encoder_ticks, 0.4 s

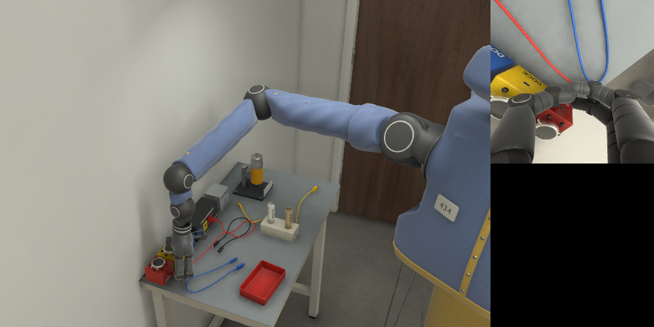R joints 31 83 -44 105 -72 -12 37, 586 -668 35, 12 -1 -99, 33 94 3, 0, tips 0 -6 159, 15 5 157, -15 9 161. Torso joints 746. Base. Camera 1133 431 1243, -50 -67 -54, -79 61 -2
2398,2988,1548,3241,1225,1907,2468,0,0,-6,159,15,5,157,-15,9,161,746,0,0,2048

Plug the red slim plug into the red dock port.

2414,2983,1548,3264,1167,1909,2417,0,0,3,152,15,3,156,-15,-2,155,746,0,0,2048
